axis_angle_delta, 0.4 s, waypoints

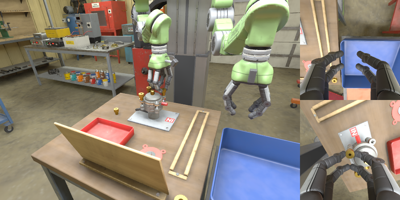R 370 22 957, 0 0 -100, 94 -34 0, 16, tips 18 -16 147, 18 17 147, -18 6 143, -18 -7 143. L 482 336 980, 0 0 -100, 0 100 0, 32, tips 18 24 146, 18 -24 146, -18 -24 146, -18 24 146. Base. Camera 975 296 1251, -78 -42 -47, -45 89 -5

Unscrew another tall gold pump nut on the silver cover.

right position: 0.0 0.0 0.0; rotation: 0.00 0.01 -1.00 4.1; gripper: 1.5; thumb: 0.0 -0.1 0.0; index: 0.0 0.0 -0.1; middle: 0.0 0.0 -0.1; ring: 0.0 -0.1 0.1
left position: -0.1 0.0 0.0; rotation: -0.35 0.91 0.22 0.1; index: 0.0 0.0 0.0; middle: 0.0 0.0 0.0; ring: 0.0 0.0 0.0
base: 0.0 0.0 0.0
